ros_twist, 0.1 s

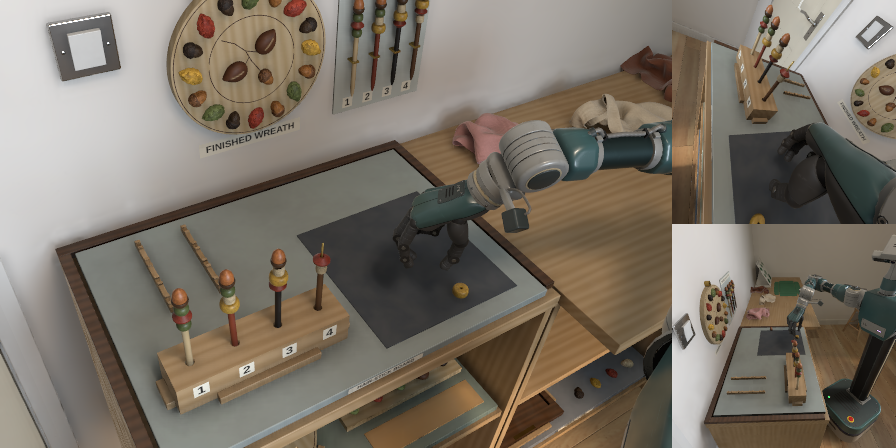R 406 -246 113, 0 0 -100, 94 33 0, 36, tips 15 23 124, 23 75 126, 6 72 125, -10 40 66, -22 39 59. Base. Camera 224 427 785, 33 -66 -67, -87 -49 5

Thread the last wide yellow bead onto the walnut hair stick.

twist: {linear: {x: -0.088, y: -0.099, z: -0.083}, angular: {x: 0.00, y: 0.00, z: 0.41}}
gripper: {position: 0.032}
thumb: {thumb_x: 0.000, thumb_y: 0.000, thumb_z: 0.000}
index: {index_x: 0.000, index_y: 0.011, index_z: 0.001}
middle: {middle_x: 0.000, middle_y: -0.014, middle_z: 0.001}
ring: {ring_x: 0.000, ring_y: 0.000, ring_z: 0.000}
little: {little_x: 0.000, little_y: 0.000, little_z: 0.000}
cmd_vel: {linear: {x: 0.000, y: 0.000}, angular: {z: 0.00}}
